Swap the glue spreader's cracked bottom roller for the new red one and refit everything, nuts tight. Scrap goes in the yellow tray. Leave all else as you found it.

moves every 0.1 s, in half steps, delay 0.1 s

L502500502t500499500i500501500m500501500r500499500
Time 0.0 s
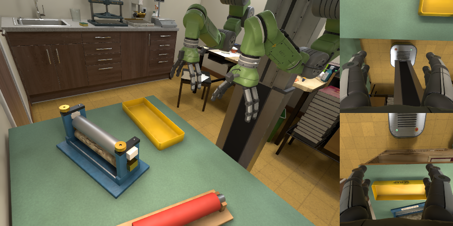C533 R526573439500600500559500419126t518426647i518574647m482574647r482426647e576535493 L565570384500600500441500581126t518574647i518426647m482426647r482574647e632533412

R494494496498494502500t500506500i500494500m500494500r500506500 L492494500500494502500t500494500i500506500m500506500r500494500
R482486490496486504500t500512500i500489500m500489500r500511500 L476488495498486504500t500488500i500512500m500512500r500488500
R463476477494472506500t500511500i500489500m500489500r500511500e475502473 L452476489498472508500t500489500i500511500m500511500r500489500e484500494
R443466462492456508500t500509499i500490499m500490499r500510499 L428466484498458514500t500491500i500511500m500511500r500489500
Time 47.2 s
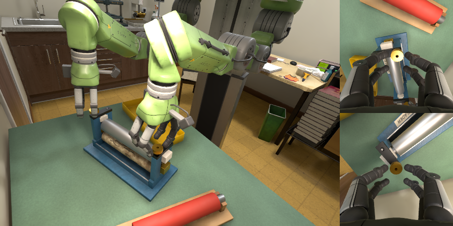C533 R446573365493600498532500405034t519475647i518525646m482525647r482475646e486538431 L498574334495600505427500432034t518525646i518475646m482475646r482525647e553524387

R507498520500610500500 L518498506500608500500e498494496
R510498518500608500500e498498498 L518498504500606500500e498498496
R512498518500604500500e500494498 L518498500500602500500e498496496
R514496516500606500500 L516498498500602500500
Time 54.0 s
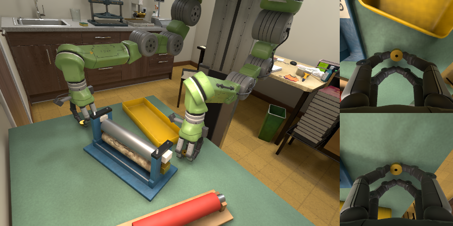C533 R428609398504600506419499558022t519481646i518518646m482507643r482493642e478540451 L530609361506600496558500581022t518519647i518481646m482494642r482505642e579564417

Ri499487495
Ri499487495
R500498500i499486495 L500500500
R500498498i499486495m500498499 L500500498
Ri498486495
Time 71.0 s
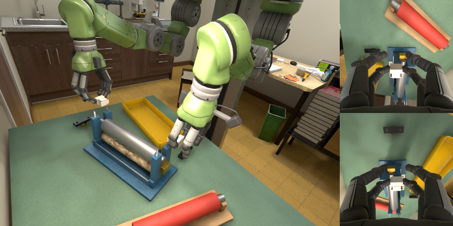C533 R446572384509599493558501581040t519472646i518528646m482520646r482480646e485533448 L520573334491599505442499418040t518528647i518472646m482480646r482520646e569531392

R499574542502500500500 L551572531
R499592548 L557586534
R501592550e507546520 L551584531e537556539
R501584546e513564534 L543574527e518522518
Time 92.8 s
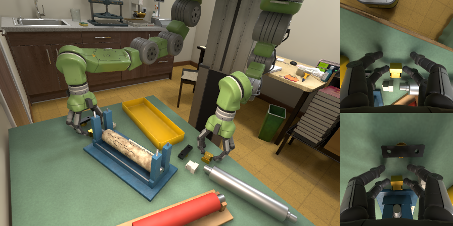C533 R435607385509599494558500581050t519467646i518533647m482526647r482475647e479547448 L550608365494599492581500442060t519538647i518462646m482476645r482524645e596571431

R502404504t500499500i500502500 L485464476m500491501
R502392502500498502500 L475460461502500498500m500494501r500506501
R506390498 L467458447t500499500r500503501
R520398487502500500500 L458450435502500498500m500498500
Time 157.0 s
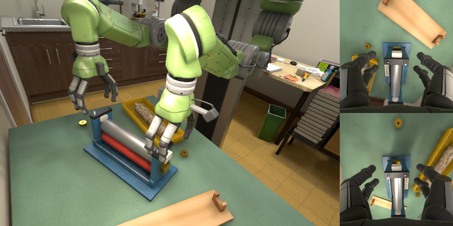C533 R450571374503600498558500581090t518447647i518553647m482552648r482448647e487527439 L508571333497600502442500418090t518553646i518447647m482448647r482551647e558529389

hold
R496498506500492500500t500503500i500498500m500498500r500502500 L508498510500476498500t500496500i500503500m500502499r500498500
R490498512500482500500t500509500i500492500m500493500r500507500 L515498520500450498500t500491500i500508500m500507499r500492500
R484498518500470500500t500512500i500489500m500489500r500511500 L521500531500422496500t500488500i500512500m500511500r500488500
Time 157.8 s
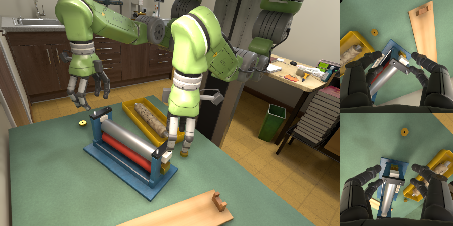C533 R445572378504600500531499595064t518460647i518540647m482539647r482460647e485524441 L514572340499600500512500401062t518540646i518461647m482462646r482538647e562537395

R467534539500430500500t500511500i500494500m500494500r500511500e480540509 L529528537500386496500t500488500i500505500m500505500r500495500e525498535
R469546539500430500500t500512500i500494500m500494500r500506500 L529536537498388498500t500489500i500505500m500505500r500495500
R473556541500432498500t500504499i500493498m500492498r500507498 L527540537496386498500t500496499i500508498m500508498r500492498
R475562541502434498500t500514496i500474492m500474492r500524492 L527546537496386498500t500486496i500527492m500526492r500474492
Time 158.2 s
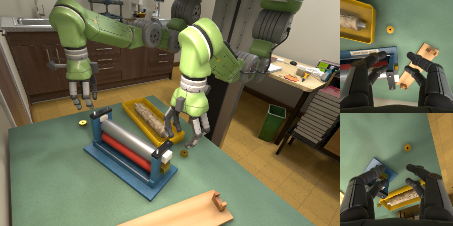C533 R437579385504600502481499598043t518470647i518529647m482529647r482473647e481530445 L519578347501600499581498441042t518529647i518471647m482471647r482528647e568541402

R475560539500436498500t500504499i500495499m500495499r500505499 L527546537496386500500t500498500i500503500m500502500r500497500
R479558537500442498500t500513497i500486496m500487496r500514496 L529548537496386500500t500488498i500512497m500511497r500489497
R481548532500448498500t500495502i500512504m500512504r500488504 L529546535494388500500t500505502i500487504m500488504r500513504
R485540526500458498500m500511503 L527548533494392500500
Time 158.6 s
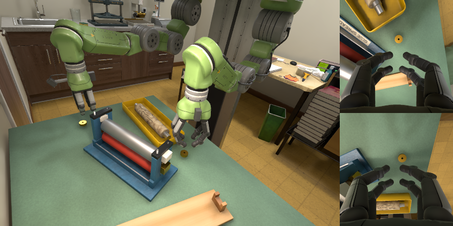C533 R432592394504600505439499579019t518480645i518515644m482515644r482486644e480535449 L525588354503600497598497521020t518520645i518485644m482484644r482515644e572553409

R489532522500466500500 L523550531494402500500
R494522516500476500500 L515546520496432500500
R496514510500484500500 L508538510498464500500
R498506506e498524500 L504522502500486500500
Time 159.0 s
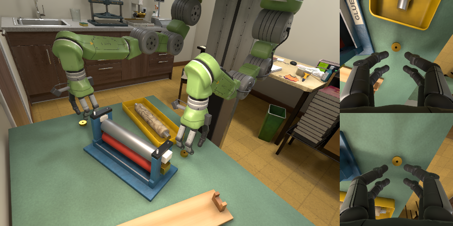C533 R429600398504600506420500561034t518474646i518525647m482525646r482476647e479537451 L530598360506600496563500578034t518525646i518475647m482475647r482525647e577563415

hold
hold
hold
hold
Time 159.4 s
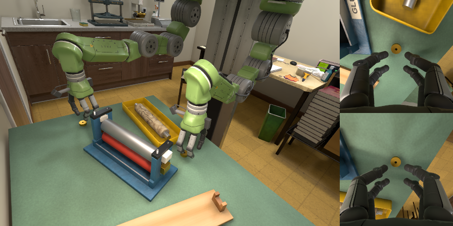C533 R428601399504600506419500558035t518474646i518525647m482525647r482475647e479541452 L530601360506600496558500582035t518525646i518474647m482475647r482525647e577565415

hold
hold
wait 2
L500498500
R504498500
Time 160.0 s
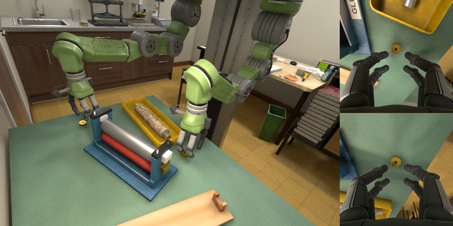C533 R428601399504600506419500558035t518474646i518525647m482525647r482475647e479541452 L530601360506600496558500581035t518525646i518474647m482475647r482525647e577565415

hold
hold
hold
R502516500 L502516502
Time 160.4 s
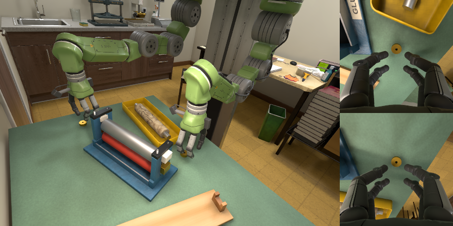C533 R428601398504600506419500558035t518474646i518525647m482525647r482475647e479541452 L530601360506600496558500581035t518525646i518474647m482475647r482525647e577565415

R502532500 L502534502e504520504
R502540500 L500540502e506516506
R502534500498500500500e498510498 L500536502e504514504
R502520502 L502520502e502512502
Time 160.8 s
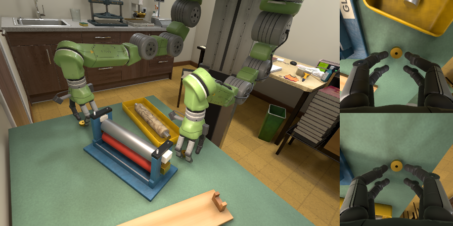C533 R428606398504600506419500558035t518474646i518525647m482525647r482475647e478543451 L530607360506600496558499581035t518525646i518474647m482475647r482525647e577568415

L502506502e500504502
hold
hold
Rt500502500i500497500m500497500r500503500 Lt500498500i500503500m500503500r500497500
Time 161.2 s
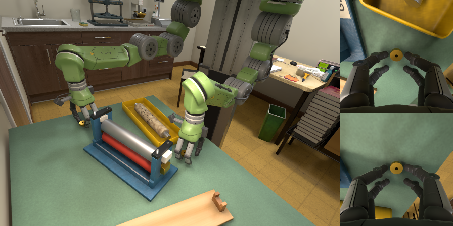C533 R428609398504600505419500558035t518474646i518525647m482525647r482475647e478544452 L530609360506600496558500581035t518525646i518474647m482475647r482525647e578569416

Rt500505500i500495500m500495500r500506500 Lt500495500i500505500m500505500r500494500
Ri500495500 Li500505500m500505500
Rt500505500i500495500m500495500r500505500 Lt500495500i500506500m500505500r500494500
Rt500505500i500495500m500496500 Lt500496500i500506500m500504500
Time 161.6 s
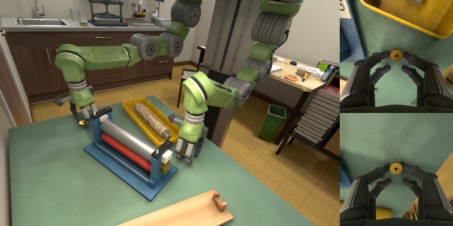C533 R428609398504600505419500558027t518479646i518521647m482521647r482480647e478544452 L529609360506600496558500581027t518521646i518478647m482479647r482520647e578569416

Rt500511496i500482493m500483494r500517493 Lt500495498i500509497m500509497r500491497
Rt500523489i500466482m500469484r500532483 L502500502500500500500t500484494i500524490m500523490r500477490
Rt500525487i500463479m500469482r500532481 Lt500477489i500534482m500531483r500469483
R502496500t500521490i500469484m500484491r500516491 L502496500t500480491i500529486m500520489r500480489
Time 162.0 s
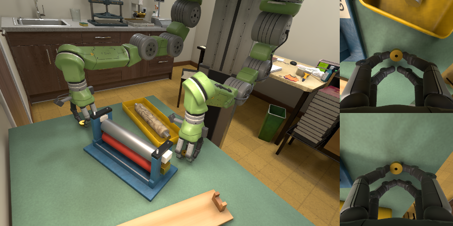C533 R428609398504600505419500558022t518481646i518519646m482506642r482495641e478544452 L530610360506600496558500581022t518519646i518481646m482490643r482509644e578570416

R504482500500498500500t500517492i500473487m500488494r500512494 L500480498500498500500t500481492i500527489m500514494r500486493
R508466496500496500500t500515493i500475489m500490495r500510495e498494496 L498460496500496502500t500484494i500523491m500510496r500489496e494466492
R516450486500494500500t500515494i500477490m500491496r500509496 L492438490500490502500t500485495i500521492m500508497r500491497
R523440479500490502500 L486418482500484500500t500487495i500519493m500506497r500493497
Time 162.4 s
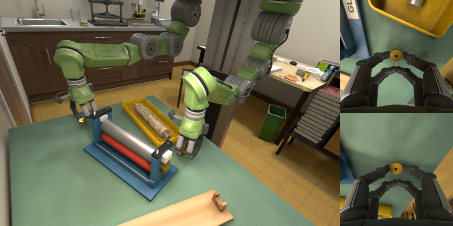C533 R429606397504600505418500557022t518481646i518518646m482506641r482495641e479543451 L529606360505600496557500582021t518518646i518481646m482494642r482505642e577566415

R531424469500484500500i500476489m500490495r500510495 L481402473500480500500t500489496i500517494m500504498r500496498
R539410459500480500500 L477392467500476500500t500491497i500513496m500501500r500499499
R541402455500480500500i500477490 L471398461500472500500t500493498i500511497m500499501r500501500
R541406455500480500500 L465410455500468500500t500494498i500509497m500498501r500502501
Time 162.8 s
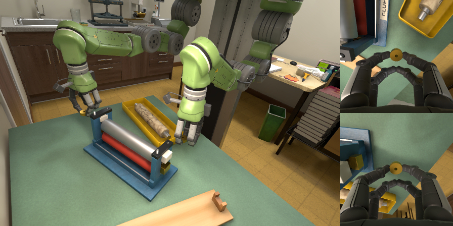C533 R436588389503600506411500546022t518481646i518518646m482506642r482495641e481535447 L524584353506600497542500591022t518519647i518480647m482493643r482506643e571550409

R541416455500480500500e509456462 L455430445500462500500i500508498m500497501r500503501
R543432455500478500500m500491496r500509496e505488476 L448450435498456502500t500495498i500507498m500497501r500503501e448424435
R545454451502478498500e511470460 L444472429498454502500i500506498m500497501r500503501
R547466447502478498500 L446486433498456502500
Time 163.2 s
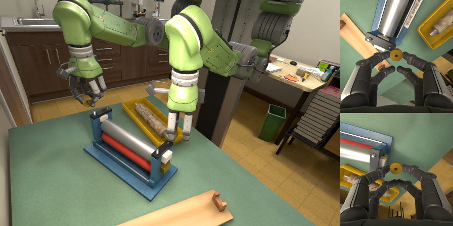C533 R444572379502600506405500532022t518481646i518518646m482506642r482495642e484526441 L514570341507600500514499599023t518519647i518480647m482490644r482509644e561532397

R541484459500482500500 L461498449498468500500t500494498i500509497m500501500r500499500
R529492473498488500500 L475498467498480502500t500492498i500512497m500504499r500496499
R516496490500494500500t500515494i500478491m500492496 L488498488498490502500t500492497i500513496m500505498r500495498
L498500500498496502500
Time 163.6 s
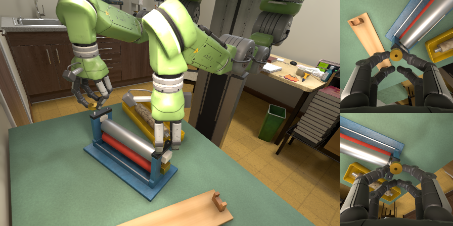C533 R451570370502600507402500521022t518481646i518518646m482507642r482495642e487520434 L505570330508600502493499600023t518518647i518480647m482491644r482508644e552525386

Lt500494498i500510497m500499500r500501500
R502498504498500500500 L502500504498500502500t501495498i500508497m500497501r500503501
Lt501495499i500507498m500496502r500504502
Lm500497501r500503501
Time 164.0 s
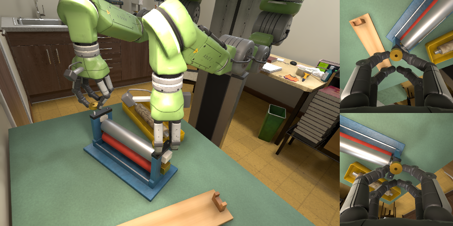C533 R451569370501600507402500520022t518481646i518518646m482507642r482495642e487519434 L505570330507600500492500600023t518519647i518480647m482491644r482508644e552526386

R502500504 Lt500494498i500509497m500500499r500499500
L504498504i500508498m500500499r500499500
Lt500495498i500507498m500499500r500501500
hold
